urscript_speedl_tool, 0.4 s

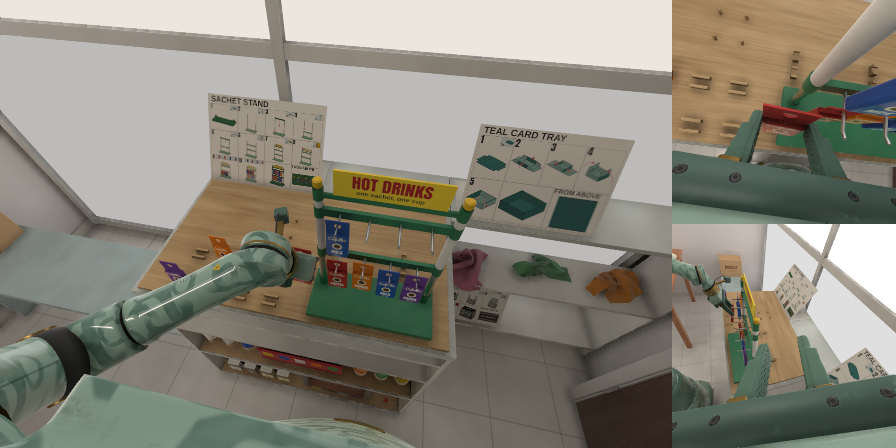R 467 189 279, -74 40 54, 40 -39 83, 31. L -80 569 364, 15 85 51, 96 -1 -27, 47. Base. Head 12 50. Camera 774, 0 77 64, 100 0 0

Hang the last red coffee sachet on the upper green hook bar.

speedl(in_tool([0.000, 0.000, 0.000, 0.00, 0.00, 0.00]), a=5) # right
rq_move(182) # right
speedl(in_tool([0.019, 0.180, -0.147, 0.04, 0.11, -0.05]), a=5) # left
rq_move(158) # left
set_base([0.000, 0.000, 0.000])
set_head([0.00, 0.00])
